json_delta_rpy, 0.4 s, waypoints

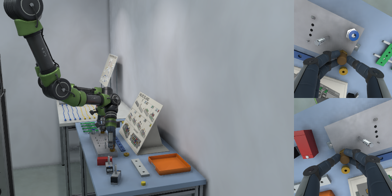R 453 -63 860, -1 0 -100, 25 97 0, 9, tips 0 -13 144, 12 10 145, -12 18 146. L 456 258 860, -1 -1 -100, -32 95 -1, 12, tips 0 15 144, 12 -15 146, -12 -14 146. Base. Camera 172 -1632 1453, 29 94 -21, 96 -29 0

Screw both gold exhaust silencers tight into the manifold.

{"right": {"position": {"x": 3.6, "y": 0.1, "z": 1.5}, "rotation": {"roll": -0.1, "pitch": -0.3, "yaw": -0.5}, "grip": 0.00, "thumb": {"thumb_x": 0.0, "thumb_y": 25.0, "thumb_z": -13.0}, "index": {"index_x": 0.0, "index_y": -15.9, "index_z": -8.0}, "middle": {"middle_x": 0.0, "middle_y": -30.0, "middle_z": -15.0}}, "left": {"position": {"x": 2.3, "y": -0.3, "z": 0.1}, "rotation": {"roll": 0.1, "pitch": -0.5, "yaw": -55.3}, "grip": 0.00, "thumb": {"thumb_x": 0.0, "thumb_y": -16.8, "thumb_z": -7.9}, "index": {"index_x": 0.0, "index_y": 13.0, "index_z": -5.0}, "middle": {"middle_x": 0.0, "middle_y": 13.5, "middle_z": -6.0}}, "base": {"forward": 0.0, "left": -0.1, "turn_left": 0.0}}
